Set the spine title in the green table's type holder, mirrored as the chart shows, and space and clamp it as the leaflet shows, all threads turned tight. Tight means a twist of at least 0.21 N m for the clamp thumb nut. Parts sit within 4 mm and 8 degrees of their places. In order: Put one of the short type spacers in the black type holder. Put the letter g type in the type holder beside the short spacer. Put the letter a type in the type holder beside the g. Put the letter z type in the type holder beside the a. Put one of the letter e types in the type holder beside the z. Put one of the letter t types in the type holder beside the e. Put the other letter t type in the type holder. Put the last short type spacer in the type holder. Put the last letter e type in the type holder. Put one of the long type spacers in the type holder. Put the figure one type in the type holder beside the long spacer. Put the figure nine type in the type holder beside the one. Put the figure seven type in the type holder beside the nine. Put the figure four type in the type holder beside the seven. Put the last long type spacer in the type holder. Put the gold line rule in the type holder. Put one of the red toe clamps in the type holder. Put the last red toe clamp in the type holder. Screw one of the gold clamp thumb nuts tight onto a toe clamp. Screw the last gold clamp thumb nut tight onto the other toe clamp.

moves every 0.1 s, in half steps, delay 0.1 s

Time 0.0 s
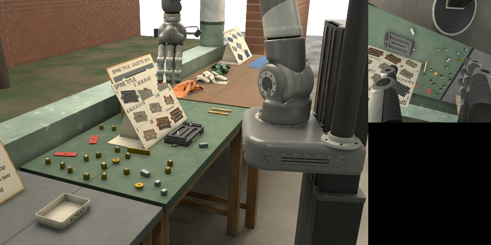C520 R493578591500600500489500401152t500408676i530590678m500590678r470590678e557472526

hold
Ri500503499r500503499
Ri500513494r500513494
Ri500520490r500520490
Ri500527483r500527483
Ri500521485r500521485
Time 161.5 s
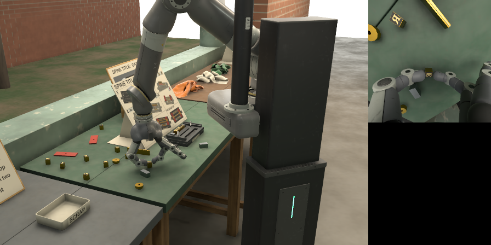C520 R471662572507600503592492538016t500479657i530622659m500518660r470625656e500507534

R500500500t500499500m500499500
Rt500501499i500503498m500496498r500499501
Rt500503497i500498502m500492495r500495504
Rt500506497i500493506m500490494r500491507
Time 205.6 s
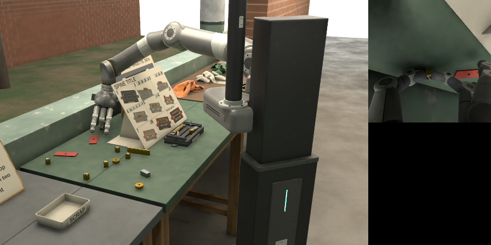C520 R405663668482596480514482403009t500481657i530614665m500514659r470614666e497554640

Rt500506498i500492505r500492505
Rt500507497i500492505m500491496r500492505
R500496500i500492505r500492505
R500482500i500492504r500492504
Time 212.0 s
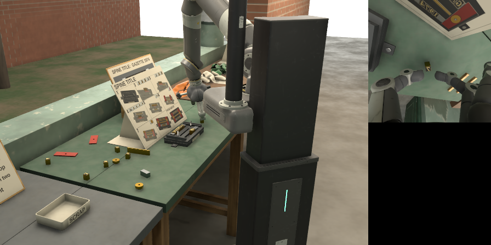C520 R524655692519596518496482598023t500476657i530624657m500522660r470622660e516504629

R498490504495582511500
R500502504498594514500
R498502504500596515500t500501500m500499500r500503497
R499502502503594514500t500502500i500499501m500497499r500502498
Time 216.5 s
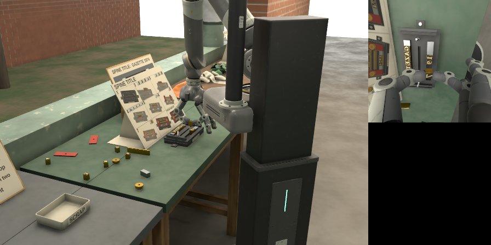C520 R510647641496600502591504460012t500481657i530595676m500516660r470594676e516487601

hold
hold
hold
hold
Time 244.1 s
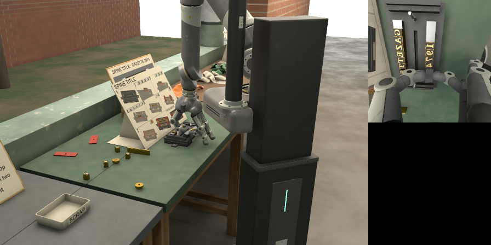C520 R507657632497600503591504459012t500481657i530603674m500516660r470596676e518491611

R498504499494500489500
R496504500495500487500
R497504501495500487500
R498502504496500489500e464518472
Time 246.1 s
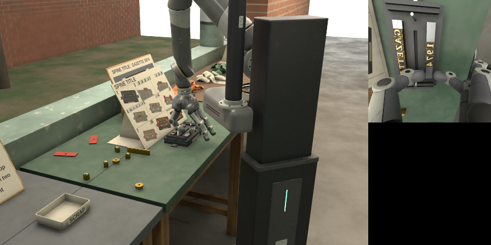C520 R506654632508600498591492460018t500478657i530607671m500519660r470601673e506494597

R488458482502434501500t500501500i500513490r500518489
R488468477502416501500r500516489
R487474475502406501500i500509492r500510492
R485474474502402501500i500508493r500506495
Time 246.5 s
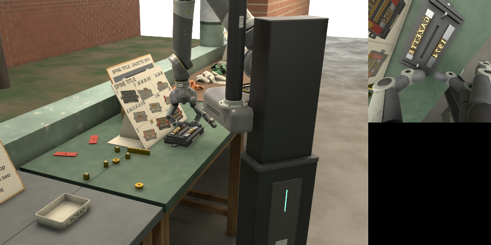C520 R504645628507600504599493514017t500478658i530617664m500519660r470619662e513486590

R484474476501402503500i500508493
R485476474501404503500i500505496
R484474476501404503500t500501500i500504496r500500499
R484474476499402502500i500502498
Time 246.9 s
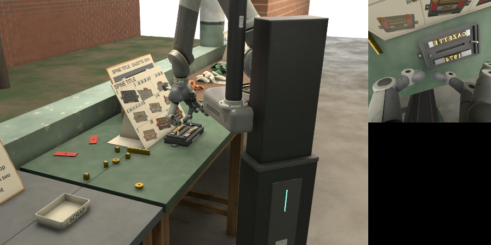C520 R500640623500600508562494579017t500478658i530623658m500519660r470624657e523480588

R486474477497404501500r500502498
R486474477497404503500
R486474477497404503500m500499500r500503497
R486476477497406501500r500504497
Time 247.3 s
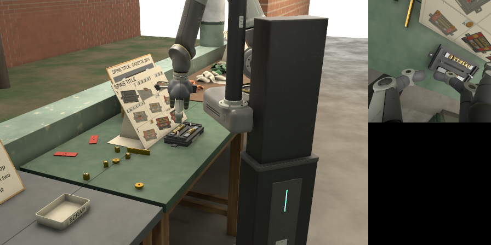C520 R497634617494600505491495599016t500479658i530625657m500519660r470622659e534475591

R482478477497406501500
R478482475496404500500r500503497
R475488472494404499500r500501499
R470494469494404499500
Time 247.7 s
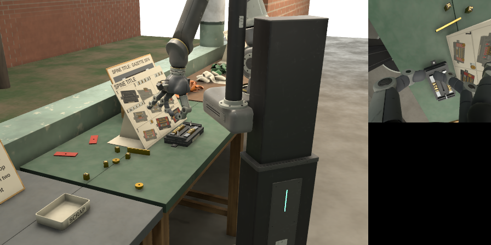C520 R493629612493600497425496566015t500479658i530625657m500518660r470625657e541474594

R462502466496402498500
R454514461496402498500
R447526457496402498500t500501500
R439538459496404498500
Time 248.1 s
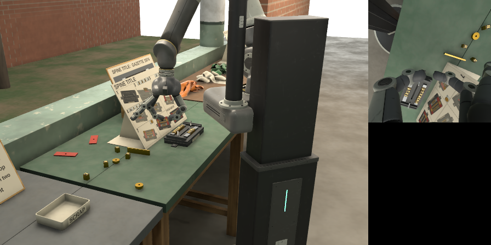C520 R484631603499600491400498496015t500479658i530625657m500518660r470625657e537477600

R438548462496404498500
R440554472499404497500
R449556487500410500500
R462556503500422500500
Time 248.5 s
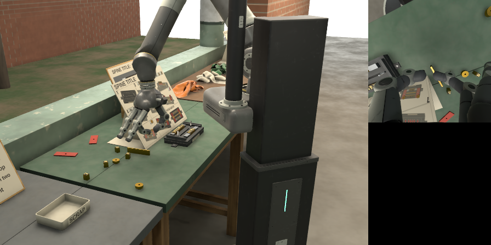C520 R470642596508599492430500429015t500480658i530625657m500518660r470625657e520488609

R472550514500440500500
R481540514500458500500
R487530510502474501500
R491522505502488501500
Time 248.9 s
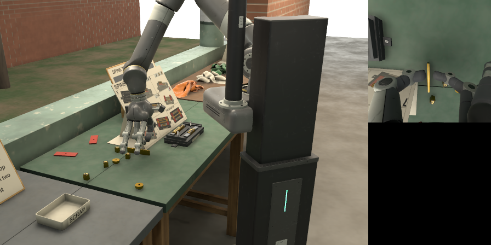C520 R465652599512599495466500406014t500480658i530625657m500518660r470625657e509499614

R495516502502496501500
hold
R500500500499500502500
hold
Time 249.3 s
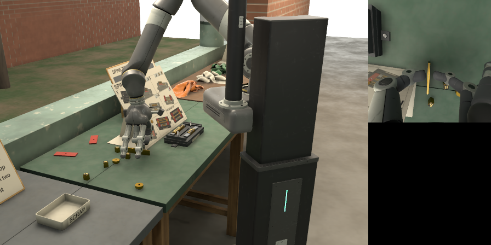C520 R464655599512599497469500405014t500480658i530625657m500518660r470625657e505502614

hold
hold
R503512499
R504526500500498500500
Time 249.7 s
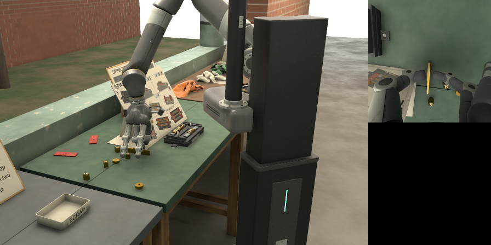C520 R464655599511599496469500405014t500480658i530625657m500518660r470625657e506502615

R504530500t500502499i500498501m500496498r500498502
R504528502t500502500i500500499m500498500r500500501
R504516502t500502499i500499501m500496498r500498502
R500504500t500499501i500502499m500501501r500500499
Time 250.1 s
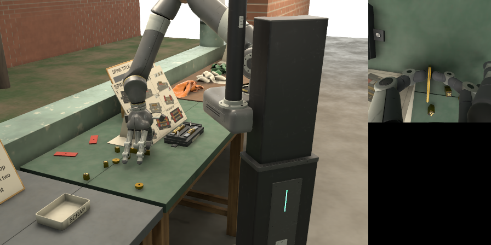C520 R465662599512599496470500405011t500481657i530623657m500515659r470625657e503506615

R501500498t500500501m500501501
Rt500503500m500497501r500502498
Rt500505500
Rt500505500m500495500
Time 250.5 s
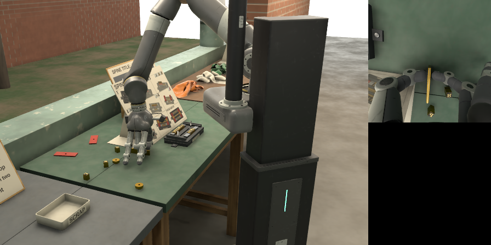C520 R465662599511599496470500405008t500483658i530625657m500514660r470620661e502506615

Rt500504500m500495500
Rt500499500m500499500
Rt500502498i500498502m500495497r500502498
Rt500506496i500494505m500490493r500498501
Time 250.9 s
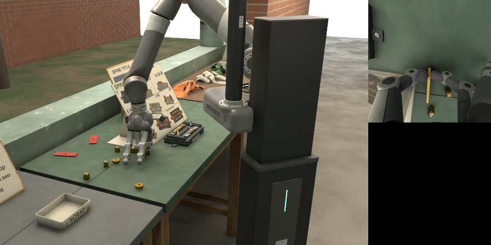C520 R465662599511599496470500405003t500485658i530625657m500511660r470621660e502506615

Rt500509494i500491508m500486491r500494505
Rt500508495i500492506r500493505
Rt500509496i500492506m500487493r500495504
Ri500492506r500496503
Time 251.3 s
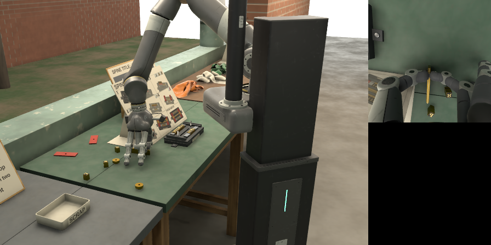C520 R465662599511599496470500405000t500486657i530615665m500509659r470611668e502506615

Ri500492505r500499501
Ri500492505m500486492
hold
R511500496t500508495i500493504r500499500
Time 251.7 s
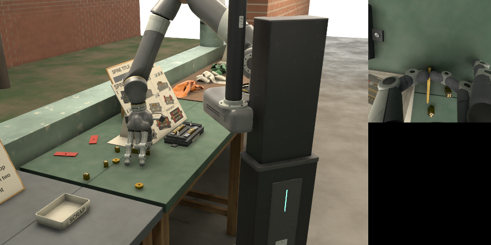C520 R465662599511599496470500405000t500487657i530606671m500510659r470609670e502506615

R522500494
R530498491r500498501
R533498490i500497501r500494503
R533500490
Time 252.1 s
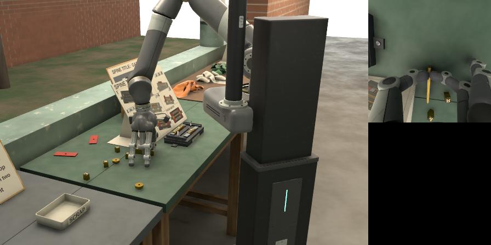C520 R469662597511599496470500405000t500487657i530600674m500510659r470607670e503505614

R530500491i500498501r500494503
R519500495i500496501r500493503
hold
Rr500493503
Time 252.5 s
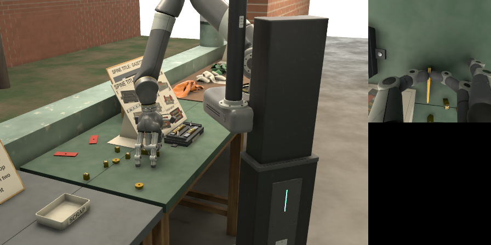C520 R475661596511599496470499405000t500487657i530595676m500510659r470602673e504502613

hold
Rt500506496m500489494r500495503
Rt500502499m500496498r500499501
Rt500499500m500501500r500501500
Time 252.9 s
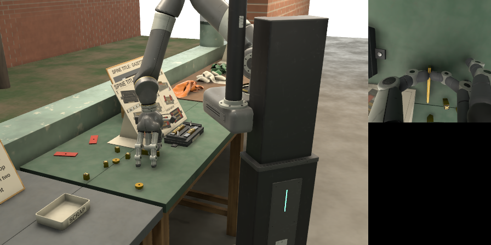C520 R474661596511599496470499405000t500487657i530594676m500510660r470601673e505502613

Rt500498500m500502500
R500502500t500497500m500503500
Rt500496500m500504500
Rt500495500i500513493m500506500r500511493
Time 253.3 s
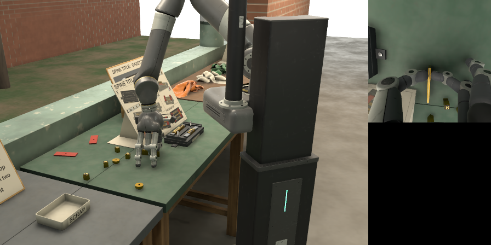C520 R475662596511599496470499405005t500484658i530594676m500513660r470602673e505502613

Ri500517491m500504500r500515490
Rt500498500i500521488r500515490
Ri500514491r500513490
Ri500512491
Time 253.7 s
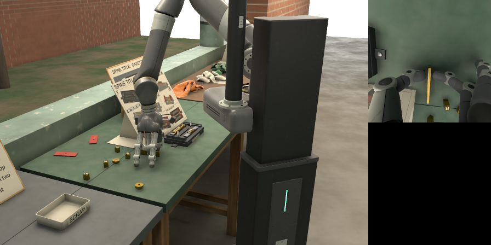C520 R474662596511599496470500405013t500481658i530614665m500517660r470618663e504503613

Ri500508493r500505496
R500496500i500506495
R500482500r500501499
R500468500
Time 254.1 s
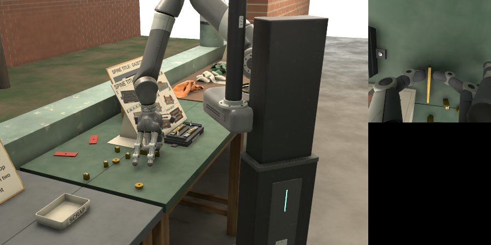C520 R474661596511599496470500405014t500480658i530624657m500517660r470625657e504502613

R488458503497500497500
R474456510495500491500r500503497
R465478515491500490500
R464502513491500490500
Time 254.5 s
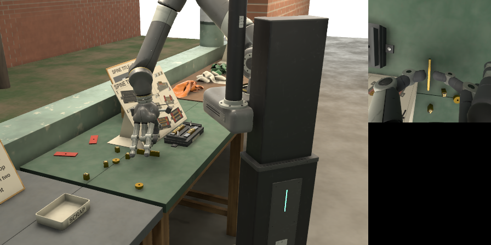C520 R471652597515599494470499405014t500480658i530625657m500517660r470622660e509499615

R475516509
R486516503499500497500
R496508500
hold
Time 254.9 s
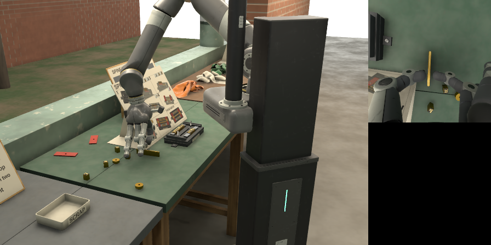C520 R466655599519598491470497405014t500480658i530625657m500517660r470622660e506505619

hold
hold
hold
R503512499
R504524500m500499500r500503497
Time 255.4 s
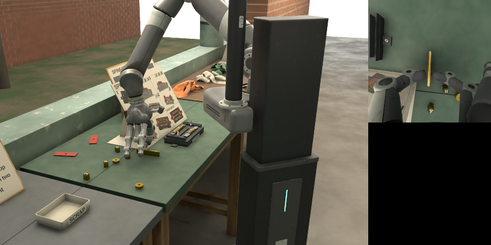C520 R466655599519598491470497405014t500480658i530625657m500517660r470622660e506505619

R505530498t500502499i500498502m500496498r500502498
R503528497t500501500i500500501m500499500r500503497
R503516497t500502499i500499501m500497499r500502498
Rt500501501i500500499m500501501r500505496
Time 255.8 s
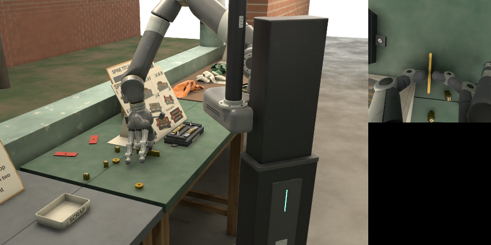C520 R467661598519598491470497405011t500481657i530625657m500515659r470621660e503509620

Ri500501499
Rt500503501m500497501r500503497
Rt500505500m500495500
Rt500505500m500495500
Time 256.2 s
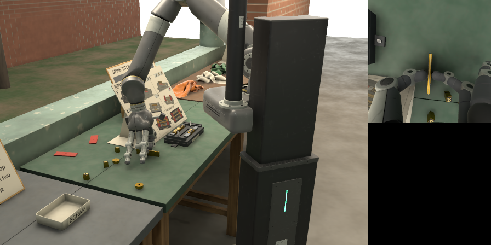C520 R467661598519598491470497405008t500483658i530623659m500514660r470624657e503509620

Rt500505500i500502498m500495500
Rt500501499m500496498
Rt500506495i500498501m500487492r500495504
Rt500512491i500495504m500479485r500493506
